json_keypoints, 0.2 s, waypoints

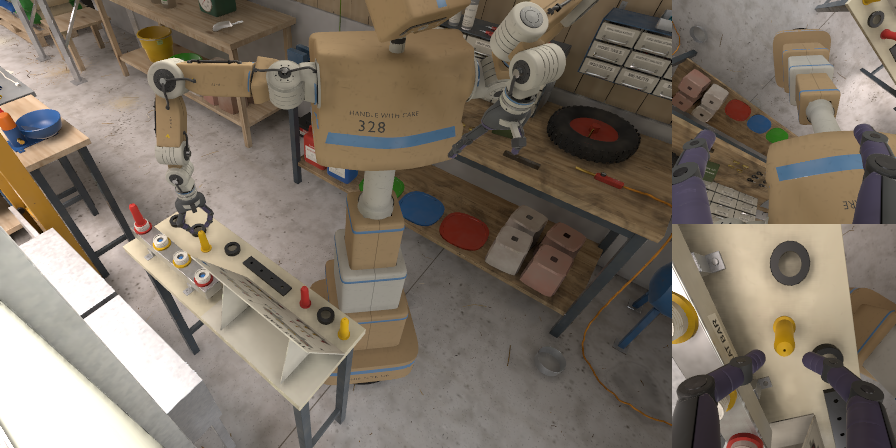R 32 -609 967, 0 0 -100, -43 90 0, 34, tips 0 -26 146, 0 25 146. L 290 154 1422, -27 1 -96, 0 -100 -1, 126, tips 0 75 146, 0 -74 147. Base. Camera 976 -275 1962, -67 9 -73, 11 99 2
{"right": {"points": [31.8, -608.9, 1087.4, 43.9, -633.2, 967.4, 20.7, -584.2, 967.4], "thumb": [0.0, -25.6, 145.8], "index": [0.0, 25.1, 146.3]}, "left": {"points": [322.2, 153.8, 1537.7, 289.7, 81.3, 1421.8, 289.9, 227.4, 1422.5], "thumb": [0.0, 74.6, 146.0], "index": [0.0, -74.0, 146.6]}, "base": [0.0, 0.0, 0.000]}

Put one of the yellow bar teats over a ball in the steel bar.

{"right": {"points": [33.8, -607.7, 1068.8, 45.0, -632.1, 948.7, 21.4, -583.3, 948.8], "thumb": [0.0, -25.2, 145.9], "index": [0.0, 25.2, 146.3]}, "left": {"points": [320.2, 153.9, 1538.4, 289.4, 81.1, 1422.2, 289.5, 227.2, 1422.6]}, "base": [0.5, 0.5, 0.001]}
